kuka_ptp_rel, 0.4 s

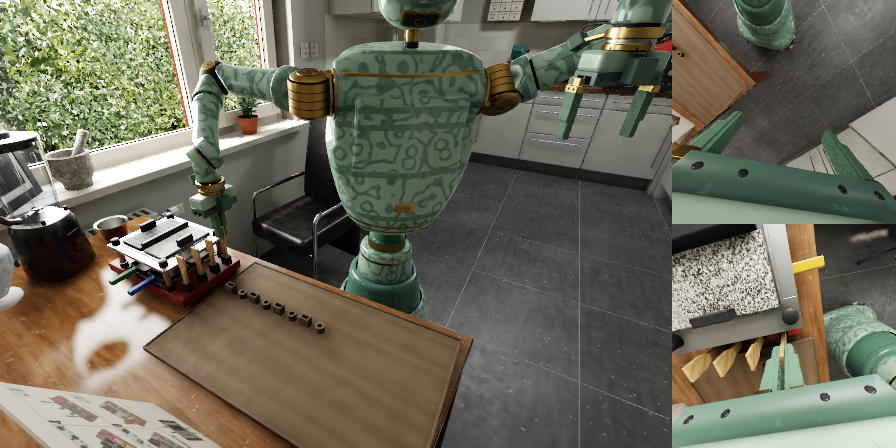R joints 86 131 -116 132 91 -71 -30, 123 -498 135, 0 1 -100, -81 58 0, 4. L joints 142 49 -111 110 160 -115 95, 404 232 454, 0 0 -100, 0 100 0, 110. Torso joints 352. Base. Camera 925 -272 595, -87 9 -49, 11 99 0

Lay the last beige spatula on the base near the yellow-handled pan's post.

R: PTP_REL {A1 1.79, A2 -0.49, A3 -2.60, A4 -0.97, A5 -1.66, A6 0.47, A7 0.00}
R: GRIP(0.3)
L: PTP_REL {A1 0.07, A2 -0.01, A3 0.00, A4 -0.02, A5 0.07, A6 -0.05, A7 0.02}
